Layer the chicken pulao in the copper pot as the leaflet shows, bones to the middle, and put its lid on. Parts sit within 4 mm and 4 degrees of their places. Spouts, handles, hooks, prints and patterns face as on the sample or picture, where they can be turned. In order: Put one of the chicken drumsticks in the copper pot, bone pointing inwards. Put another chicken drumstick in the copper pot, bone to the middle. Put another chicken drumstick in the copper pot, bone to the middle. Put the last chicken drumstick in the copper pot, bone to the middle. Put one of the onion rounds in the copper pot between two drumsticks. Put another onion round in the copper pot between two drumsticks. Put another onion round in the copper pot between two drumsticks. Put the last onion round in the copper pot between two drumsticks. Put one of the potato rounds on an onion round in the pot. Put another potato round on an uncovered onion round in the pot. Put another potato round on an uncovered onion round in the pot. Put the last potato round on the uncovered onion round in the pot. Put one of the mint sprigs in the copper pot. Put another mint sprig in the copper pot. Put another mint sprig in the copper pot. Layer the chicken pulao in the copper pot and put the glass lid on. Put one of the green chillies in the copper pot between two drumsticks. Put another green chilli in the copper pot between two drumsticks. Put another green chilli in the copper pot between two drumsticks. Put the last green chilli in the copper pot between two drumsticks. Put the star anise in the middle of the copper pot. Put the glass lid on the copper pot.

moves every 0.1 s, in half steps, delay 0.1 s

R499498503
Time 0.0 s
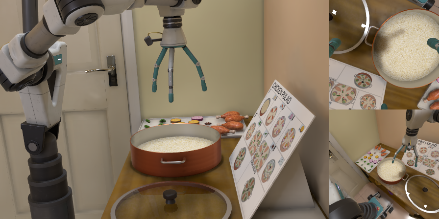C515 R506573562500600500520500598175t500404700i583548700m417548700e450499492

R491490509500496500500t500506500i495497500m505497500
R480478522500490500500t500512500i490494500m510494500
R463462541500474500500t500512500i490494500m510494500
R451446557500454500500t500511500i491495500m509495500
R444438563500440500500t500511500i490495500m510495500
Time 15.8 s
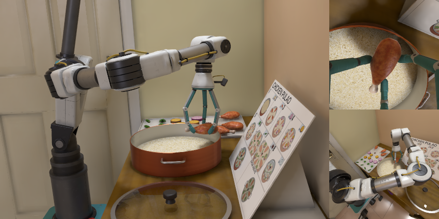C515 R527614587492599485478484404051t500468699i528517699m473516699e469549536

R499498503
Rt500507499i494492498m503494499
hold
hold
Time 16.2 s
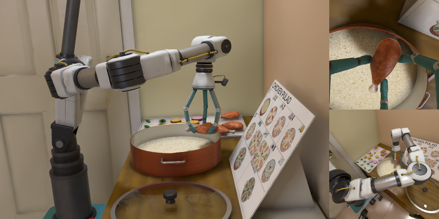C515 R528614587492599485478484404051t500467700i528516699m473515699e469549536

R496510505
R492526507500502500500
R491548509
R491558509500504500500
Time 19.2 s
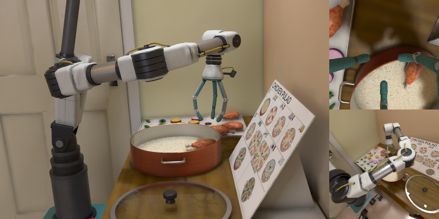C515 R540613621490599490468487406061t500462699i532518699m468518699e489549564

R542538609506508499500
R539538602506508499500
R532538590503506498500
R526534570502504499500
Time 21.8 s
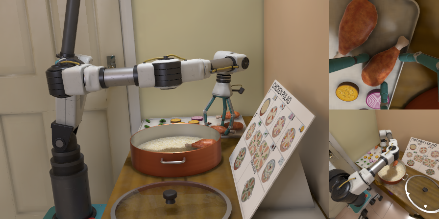C515 R550636648489599495462491408061t500463700i532519699m468518700e498561586

Rt500506500i496497500m505498500
Rt500501500i496497500m505498500
Ri496497500m500500499
Rt500505499i496497499m505496499
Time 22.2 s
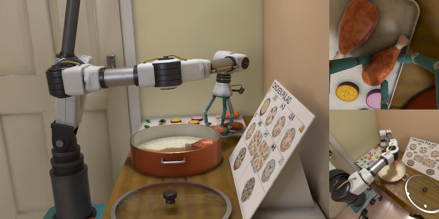C515 R550636648489599495462491408056t500465700i529516700m470518700e498561586

Rt500510498i492496498m509494498
R498496501
R498486501i493495498m508494498
R498470501m507493498
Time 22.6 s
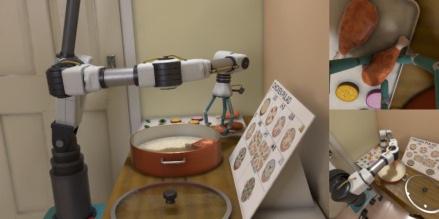C515 R550635648489599495462491408053t500467699i527517699m472517699e498561586

R496448500
R488430495
R472416483500496500500
R455410468500492500500
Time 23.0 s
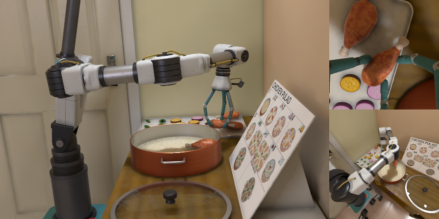C515 R548625647489599495463491408052t500467699i527516699m472517699e497556584

R433414450500486500500
R415426438500482500500i494494498
R402442426500478500500e457472398
R396456420498476501500e452480396
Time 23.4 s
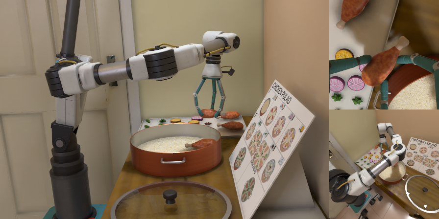C515 R536612637490599494472491404052t500467699i527516699m472517699e491549568

R393468418498476501500e443486394
R390478417499476503500
R390486417499478503500
R387492416499478503500i495494499
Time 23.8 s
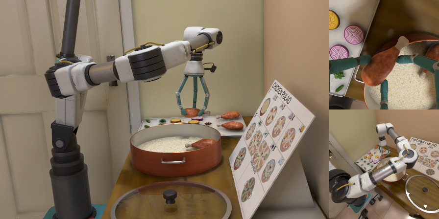C515 R517608622492599492486491401052t500467699i527516699m472517699e481547550

R390498417499478503500
R390502417499476503500
R390506417499478503500
R391510419499478503500e405520416
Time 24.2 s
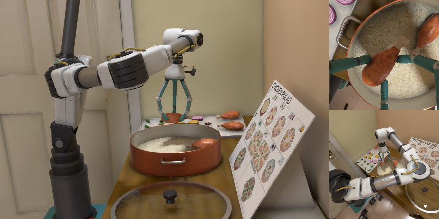C515 R498609607493599491499491400053t500466699i527516699m472517699e467550534

R399512426499482503500m506493499e405520425
R411514435498486501500e408518434
R428514449
R445514462
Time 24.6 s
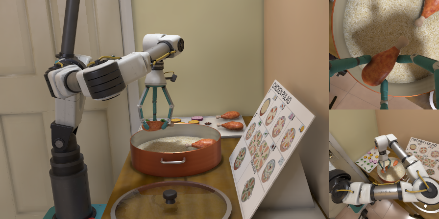C515 R482612594493599490509491401053t500466699i527516699m472517700e451553522

R464510477
R482508487
R491502496
R496500500499500503500
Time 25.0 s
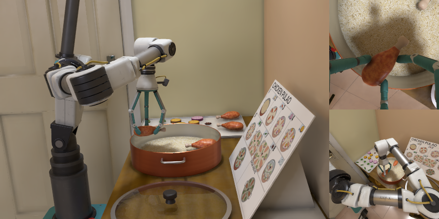C515 R478614591493599490509491401053t500466699i527516699m472517700e446554519

hold
hold
hold
R498508501i495494499m506492498
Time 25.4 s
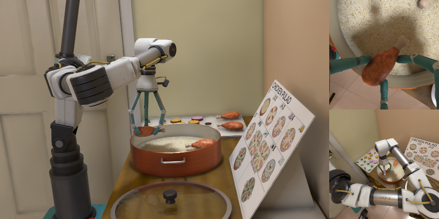C515 R478614591492599490509490401053t500466699i527516699m472517700e446554519

R498520501
R498534501
R497542502
R497548504499498498500
